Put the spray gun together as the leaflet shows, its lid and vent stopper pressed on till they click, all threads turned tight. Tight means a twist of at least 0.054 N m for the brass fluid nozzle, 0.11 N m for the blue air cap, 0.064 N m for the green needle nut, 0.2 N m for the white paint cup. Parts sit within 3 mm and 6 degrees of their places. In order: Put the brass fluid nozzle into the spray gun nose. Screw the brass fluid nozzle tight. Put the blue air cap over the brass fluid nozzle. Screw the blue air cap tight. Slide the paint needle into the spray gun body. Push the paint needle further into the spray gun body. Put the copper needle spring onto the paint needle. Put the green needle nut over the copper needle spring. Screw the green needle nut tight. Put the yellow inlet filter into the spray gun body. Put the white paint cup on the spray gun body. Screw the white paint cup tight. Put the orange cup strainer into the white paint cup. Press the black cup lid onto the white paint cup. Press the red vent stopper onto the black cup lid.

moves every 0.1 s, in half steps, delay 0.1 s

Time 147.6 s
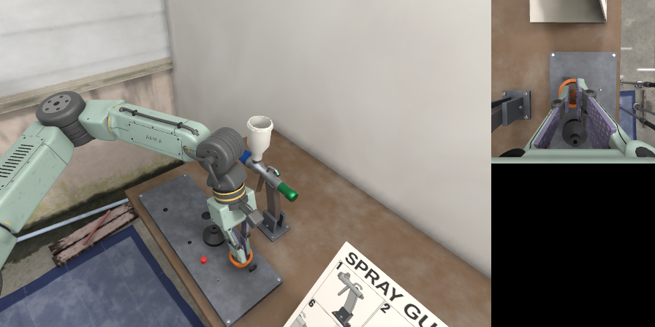C542 R505642333519595476423500437009e408592379

R503418517500492500500
R504404525500488500500e496450487
R505396533502484500500e499444484
R506394535502482500500e499444482
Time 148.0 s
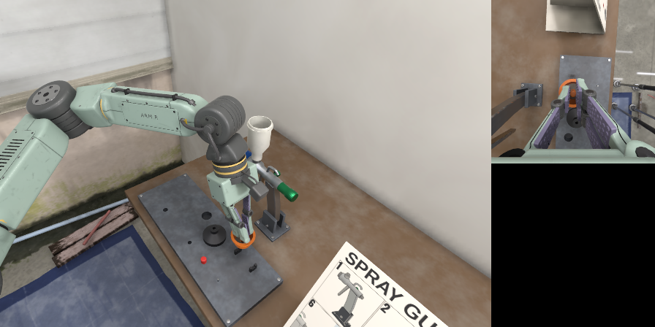C542 R506625337521595478427500431009e408585377

R506394537500482500500e501448480
R506396537500480500500e504448478
R506398537500480500500e506450477
R508396536500480500500e510448473
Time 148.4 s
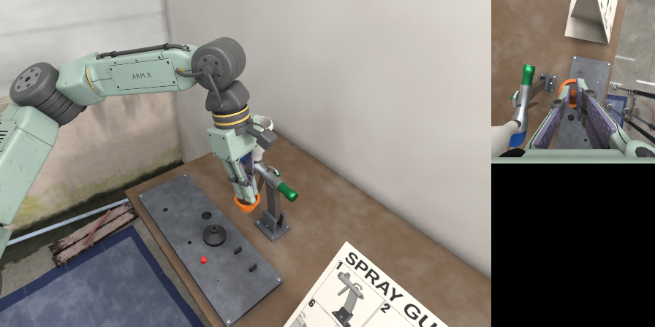C542 R507602345524595481437500422009e408574373

R508398538500478500500e513450470
R508398540500478500500e519456471
R508400550500480500500e532474477
R510414560500482500500e538480478
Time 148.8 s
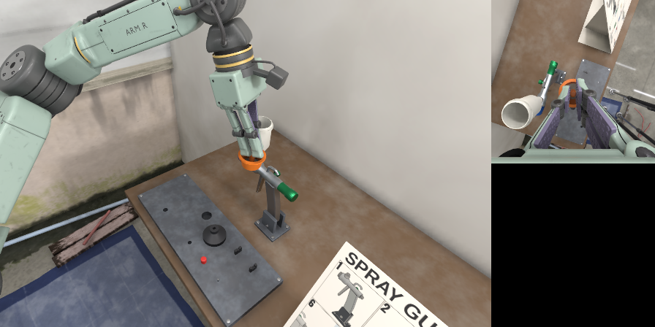C542 R508581353526595485450500414009e410564367

R515442582500482500500e536488480
R517468596502484498500e533492483
R518496602502486498500e530504491
R515516594502488498500e527510498
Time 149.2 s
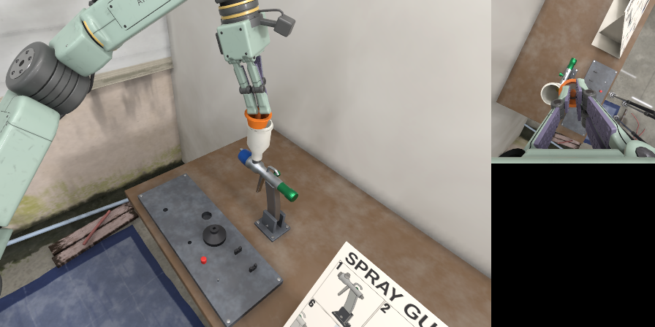C542 R511569370529595487460500408009e418561363

R510534562500492500500e511518508
R507540534
R502528511
R501512504
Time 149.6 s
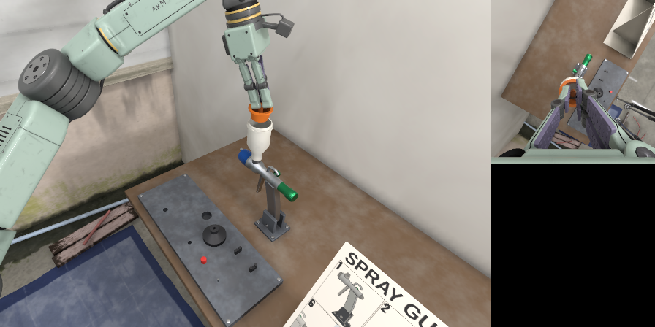C542 R512575381529595488464499407009e421564364

hold
hold
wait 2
R500502498502500500500
R503504496
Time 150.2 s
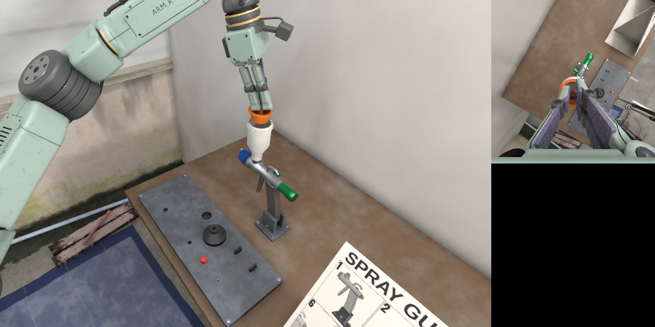C542 R512576382529595489465500406009e421565365

R503506496
R502506498
R500510500
R500512500
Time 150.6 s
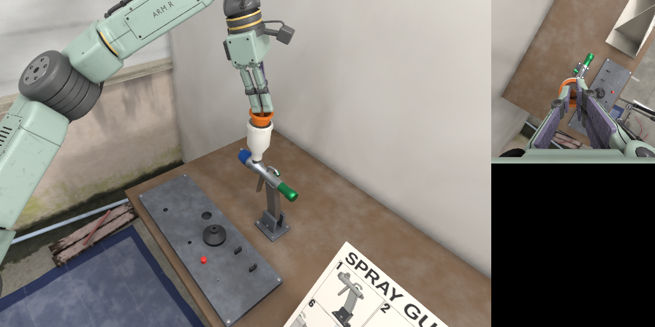C542 R513577381529595490465501406009e421565365

R500514500
R500514500
R500514502
R500514500
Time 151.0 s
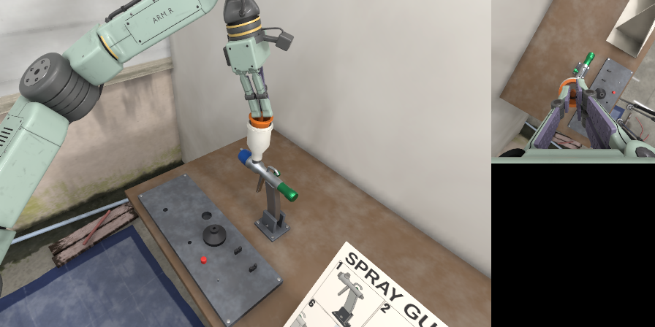C542 R513580381529595490465501406009e419566366

R500514500
R500512500
R500508500
hold
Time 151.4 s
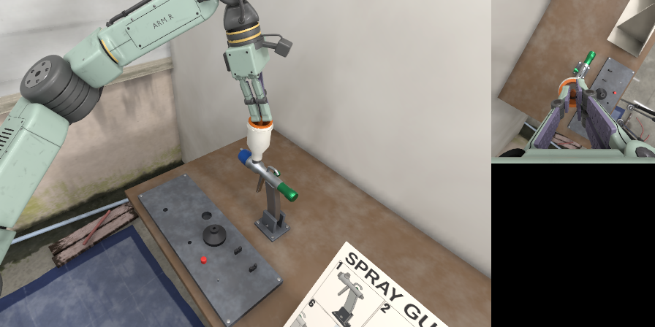C542 R513583381529595490465501406009e418568367

hold
R500500500500500500511
hold
hold
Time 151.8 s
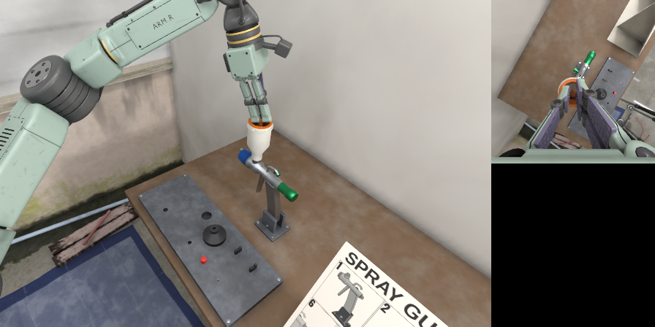C542 R513583381529595489465501406013e418568368

hold
R500496500
R494478501
R485456495500502500500
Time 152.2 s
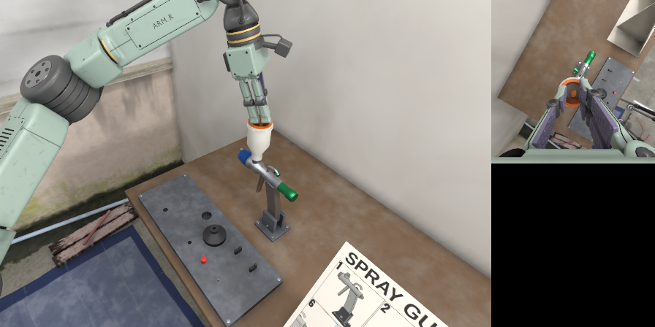C542 R513582381529595489465500406021e418568367

R462452470500512500500e477476494
R442470444500524502515e450484506
R436512435500532502500e438510522
R443552440498538502500e442538533
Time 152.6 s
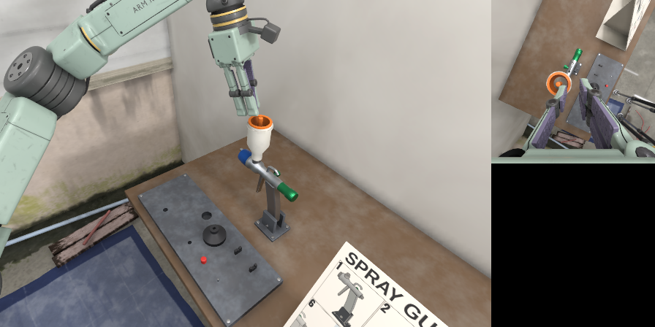C542 R504575374527595487454501411024e414564367

R457584454495544503500e455558537
R467598466493546503500e470570538
R474608471492548501500e482578536
R478608476492548499500e483584532
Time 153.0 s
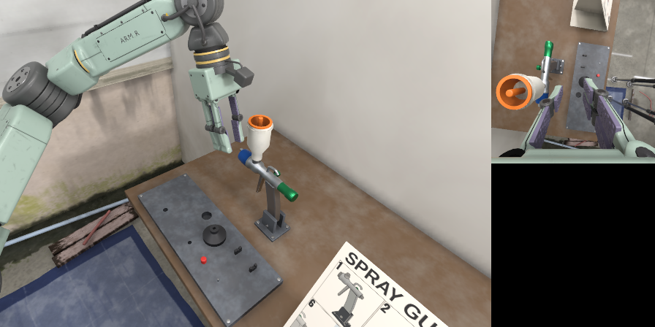C542 R496592364521595477430498429036e404574374

R478608476492550497500e490582527
R480606476492548497500
R480606476493544495500
R479606478493542495500
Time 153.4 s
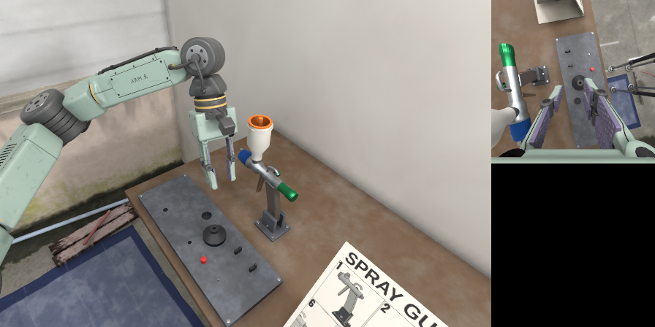C542 R491614359514593466410498457036e401591379

R481598481493534495500e489572508
R485590481494528497500e487562506
R488574484494520497500e489550502
R494552489496514497500
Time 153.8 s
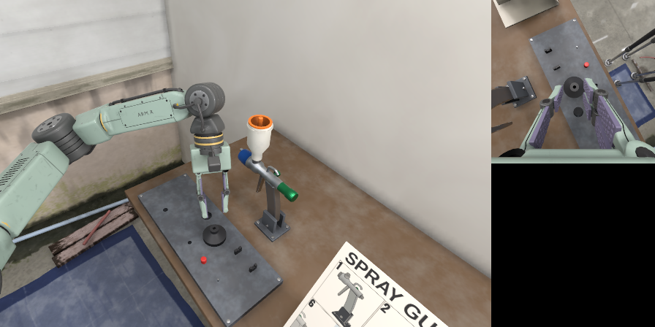C542 R488634355508591459402500480036e398608381

R497530495
hold
R500500500
hold
R500504500
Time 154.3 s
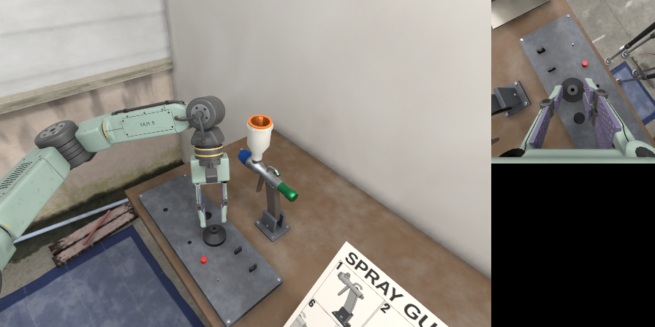C542 R487639354507590458401500484036e397612381

R500514498
R503526494
R503532492
R503532494
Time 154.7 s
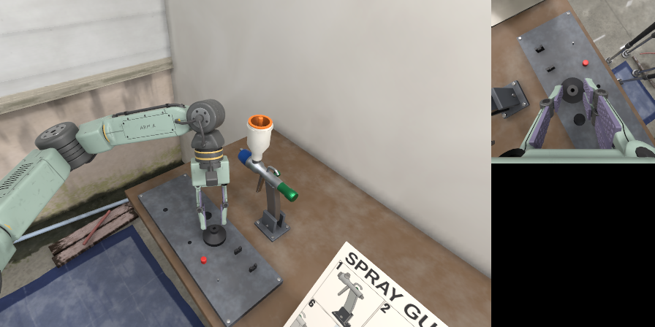C542 R487642354507591458401500484036e397614381

R501524496
R500514498502500500500
R500506498
hold
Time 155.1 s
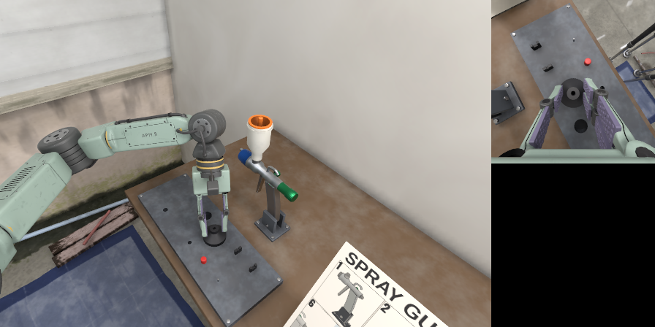C542 R488647353507591458401500484036e397617381

hold
R500500500500500500476
hold
hold
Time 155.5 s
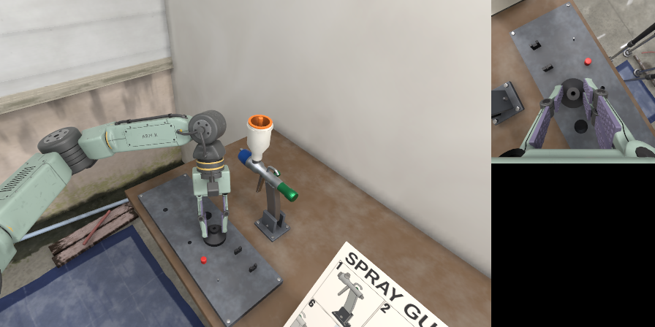C542 R488648352507591459401500484033e397617381

hold
hold
hold
hold
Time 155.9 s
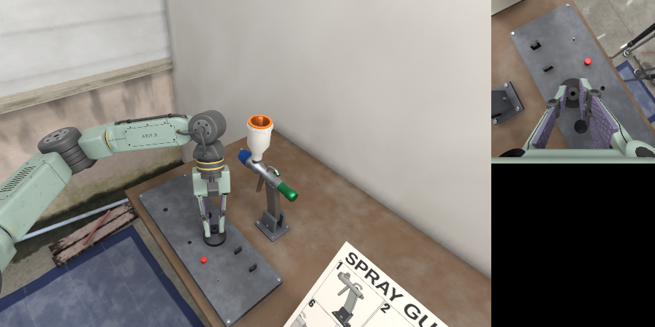C542 R488648352507591459401500484020e397617381

hold
hold
R500494500
R500488500
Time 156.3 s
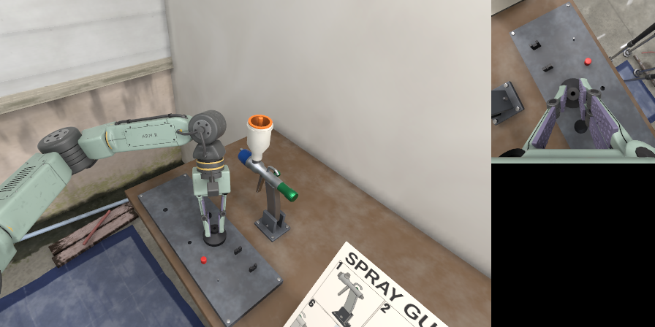C542 R488648352507591459401500484020e397617381

R500478500
R500472500
R500480500
R498492500
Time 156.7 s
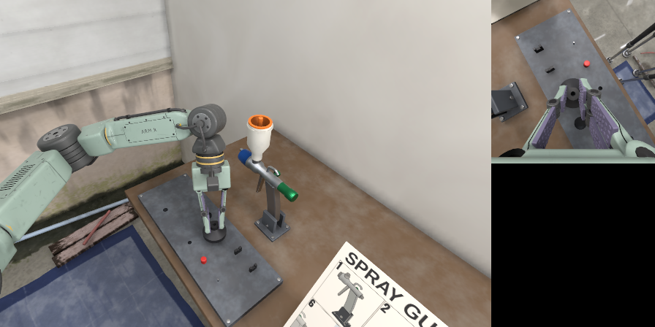C542 R488643352507591459401500484020e397615381

hold
hold
R504474503500494502500
R505446507502488502500
R510416512504480501500e506438499
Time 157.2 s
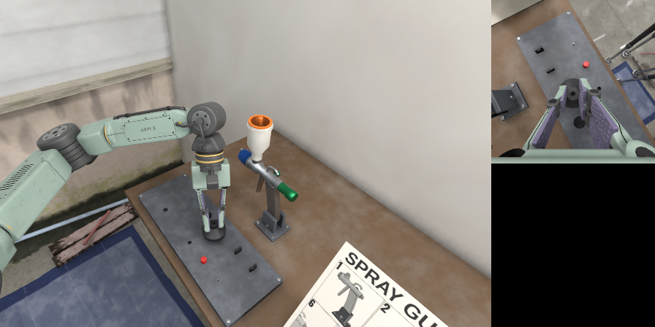C542 R488641353507591459402500482020e398613381

R514396516504472501500e505424497
R519386521504464501500e507420493
R520386524504460503500e508422489
R520386524504456501500e509420485
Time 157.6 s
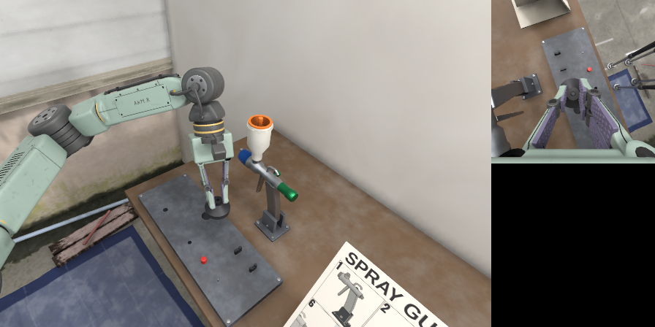C542 R491621356514592463407499464020e399599381

R520386524502456500500e503422482
R520390524502454498500e506424479
R520388526500452498500e508422475
R522390526500454498500e511424469
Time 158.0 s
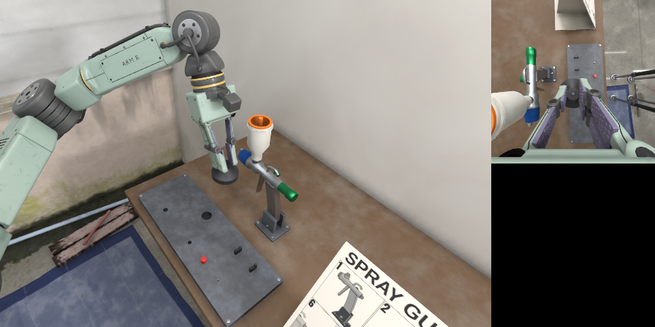C542 R495597361524593471423500436020e401583377

R525390531499456496500
R538404543499458496500
R549424557499462496500
R558464568499468496500
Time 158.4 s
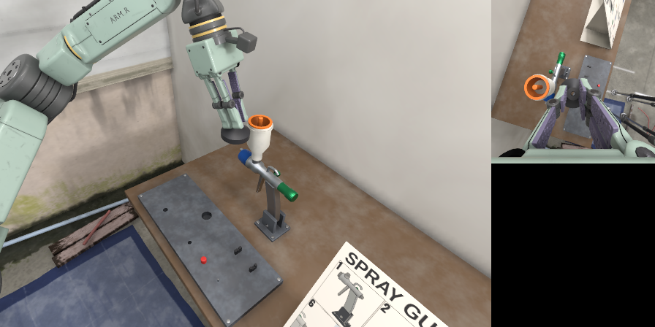C542 R500575368533592479447500415020e405568371

R557502570499474496500
R542532553501484496500e524510500
R524542528500492498500e501516508
R507532509
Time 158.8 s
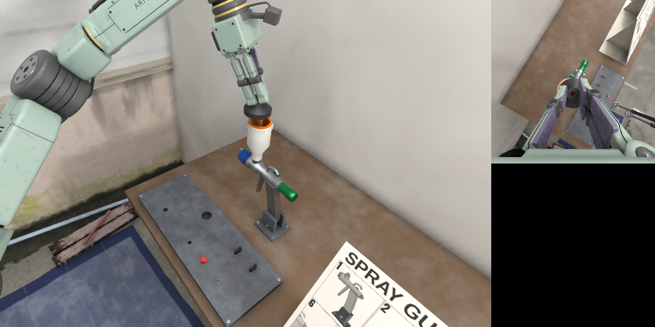C542 R511572381539591484463499407020e415566367

R501514504
hold
hold
hold
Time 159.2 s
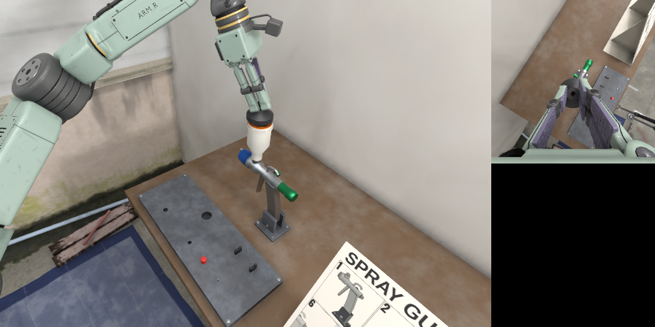C542 R512576382539591485465500406020e414568369

hold
R502502498502500500500
R505504497
R502504498
R500506500
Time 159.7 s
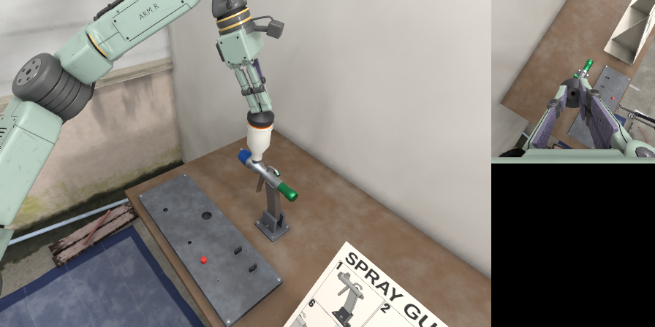C542 R512576381539591486465501406020e414568368

R500508500
R500512500
R500514500
R500514500
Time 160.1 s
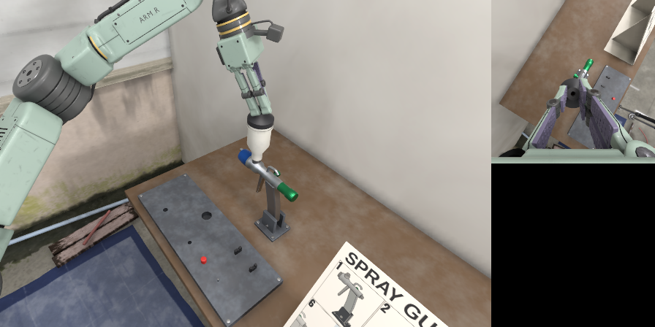C542 R512578382539591486465501406020e414569369

hold
hold
hold
R500510500
R500516500
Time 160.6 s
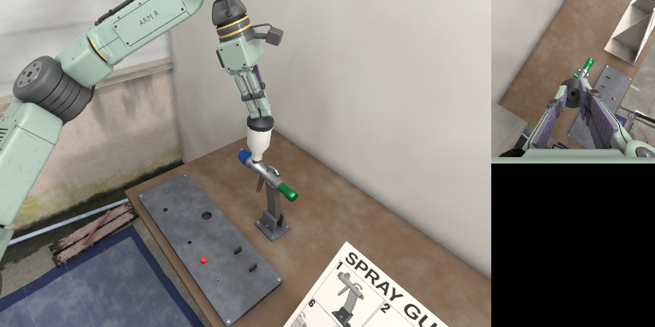C542 R512579381539591486465500406020e413570370

R500524502
R502530502
hold
R502530500
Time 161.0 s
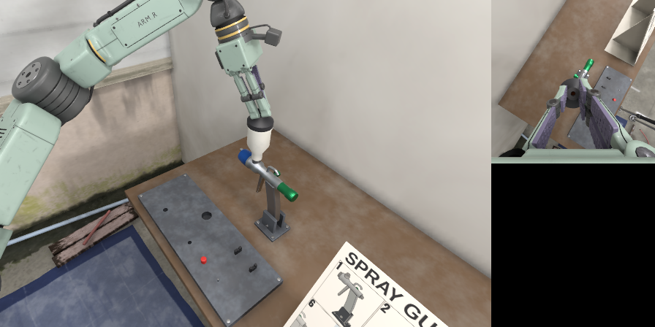C542 R512579381541590486465501406020e412570370

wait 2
R502520500
R502510500
R500504500
R500496500
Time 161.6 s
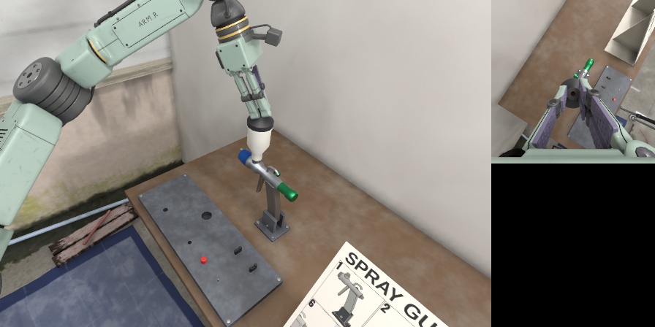C542 R512579382540591486465501406020e413570370

hold
hold
hold
R500496500500500500516
hold
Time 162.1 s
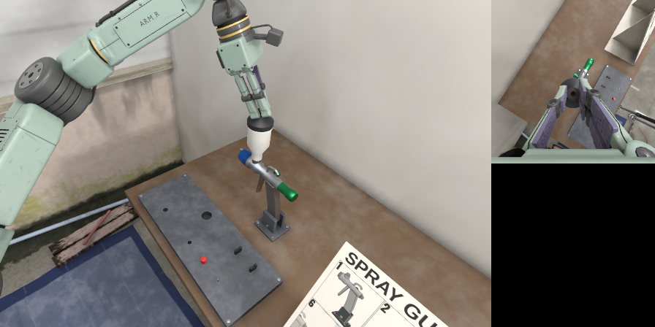C542 R512579382539591486465500406020e413570370

hold
hold
hold
hold
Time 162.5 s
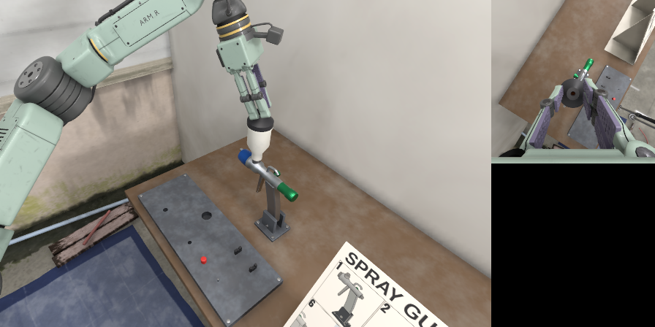C542 R512579381539591486465501406036e413570370

R496488499
R488464500500502502500e504476487
R473452477504512503491e494470485
R455458440507528505500e477474490
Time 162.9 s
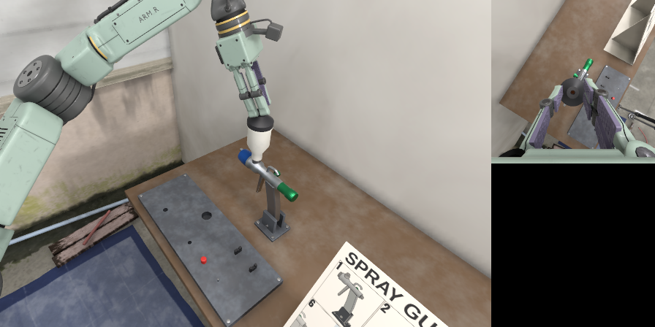C542 R511576382539591486465500406036e414568369

R444484410511542508500e465490500
R441510403511550510500e466504509
R447542412511558510500e475524518
R457572428509564510500e488542524
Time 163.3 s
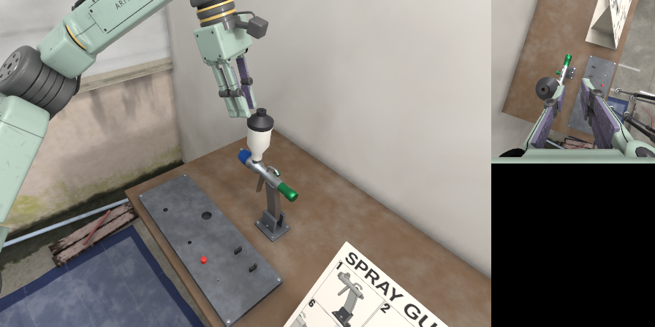C542 R501572366530594483441504419027e408565368

R465596444504570511500e499558528
R471608455502574511500
R476614460501578508500e514560525
R480612464499578508500e507546517
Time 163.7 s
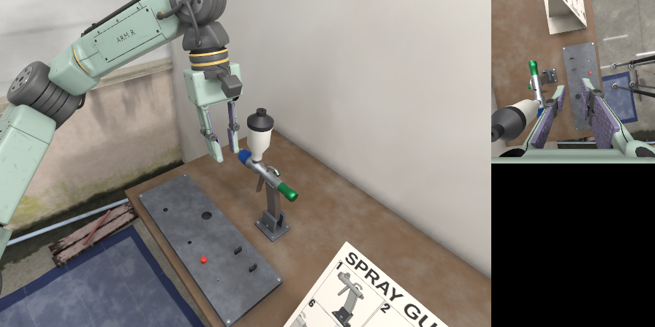C542 R493589353514596477410503456027e407576374

R478610464495574507500e502530511
R478610464493572505500e501526508
R477614466489570504500e505534509
R479608466487562504500e511534508
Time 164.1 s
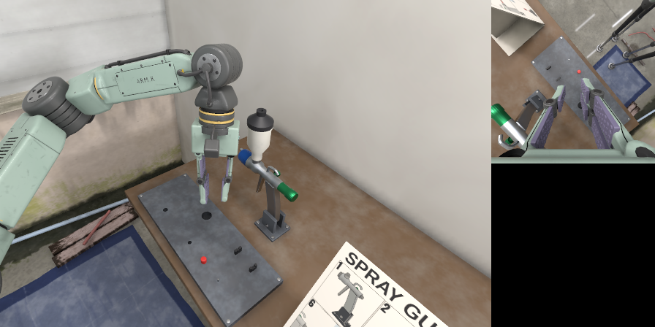C542 R489613345496596472400498509027e407583377

R479608466487556504500e511536508
R481600470489548502500e513544508
R483586477492536501500e513550508
R491566482494524499500e505542507
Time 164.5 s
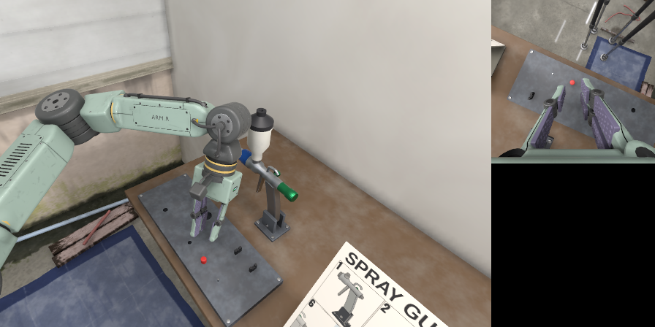C542 R485635339481593469412498548027e409592378

R494544489496514499500
R497520495498506500500
hold
hold
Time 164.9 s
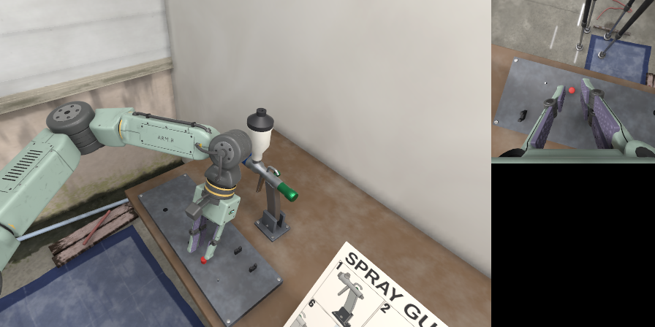C542 R483645336477592468419500558027e410598379

hold
R500514498
R501528494
R501534494
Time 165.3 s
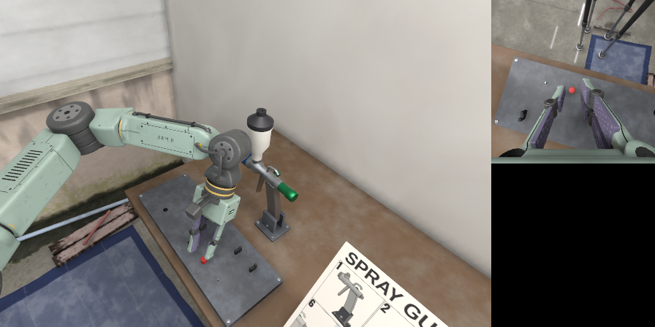C542 R483646336478592468419500558027e410598379

R499530496
R499522496
R498514498
R500508500
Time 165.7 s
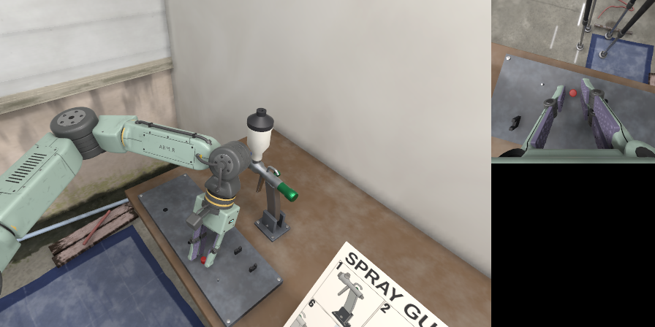C542 R483652335477592468419500558027e411602380

hold
hold
R500500500500500500480
hold
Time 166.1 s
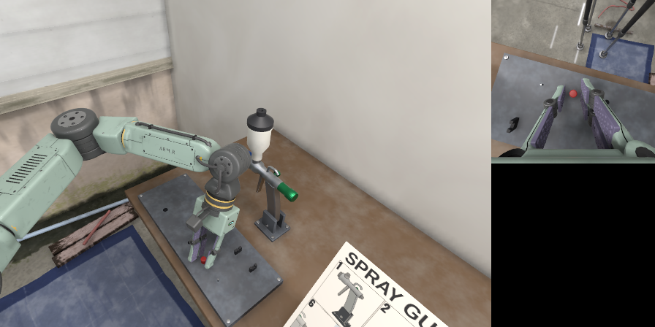C542 R483653335477592468419500558027e410603380

hold
hold
hold
hold
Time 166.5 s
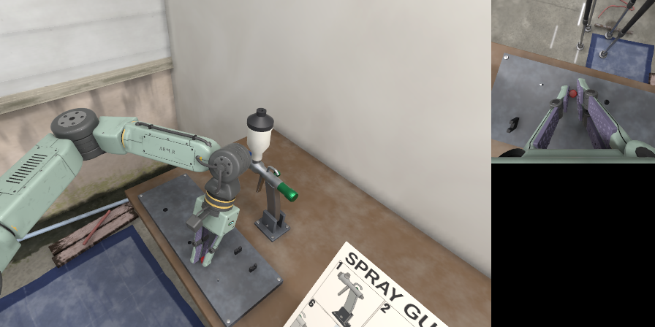C542 R483653335477592468419500558013e410603380

hold
hold
R500496500
R500490500
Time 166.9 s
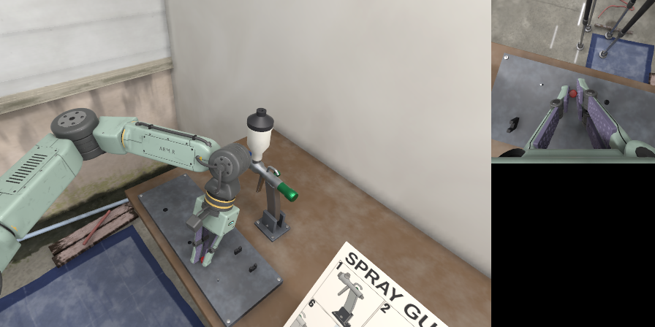C542 R483653335477592468419500558012e410603380

R500478500
R500464500e503474496
R500466500
R500482500
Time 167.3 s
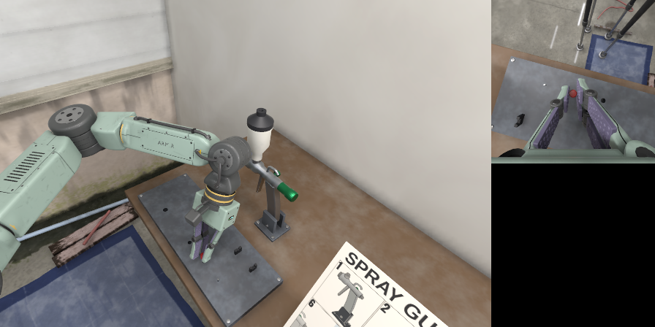C542 R483647335478592468419500558012e410600380

hold
hold
hold
R502474502502492500500
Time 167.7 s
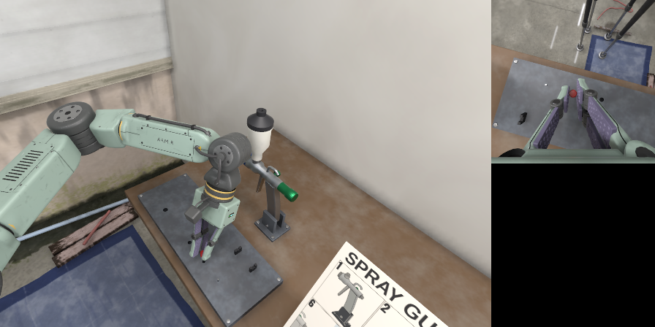C542 R483646335477592468419500558012e410598379

R505444507504484501500
R511410518508470499500
R516392527512458500500e486424486
R521384532512448498500e481414481
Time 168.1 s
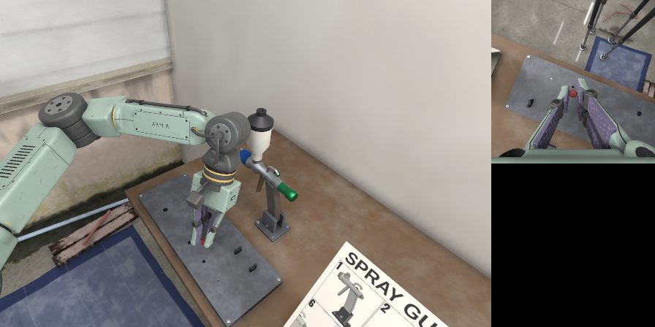C542 R485633337482593469411498545012e409592379

R523382534512442498500e480416476
R524386536511436498500e478420472
R524386536511432498500e484438475
R524382536509428495500e487454480
